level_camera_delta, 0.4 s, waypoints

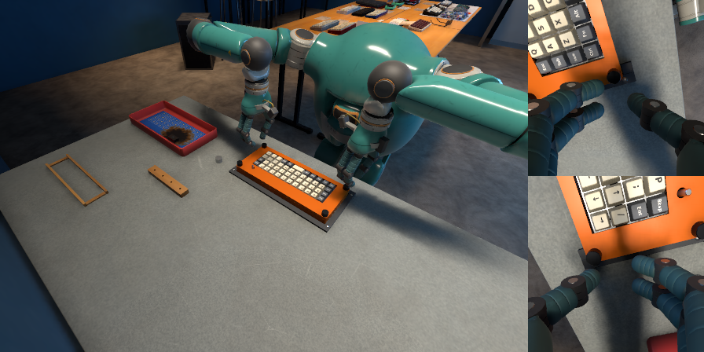R -16 436 616, -1 100 0, -78 0 -63, 28, tips 0 -23 145, 12 22 146, -12 22 147. L 227 422 442, 0 100 0, 86 0 52, 20, tips 0 19 145, 12 -19 147, -12 -18 146. Base. Camera 501, 1 69 72, 100 -1 0

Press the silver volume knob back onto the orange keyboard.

R434502481501424500501t500500500i500500500m500501500 L521464460500500500499t500500500i500499500m500500500 B500500500
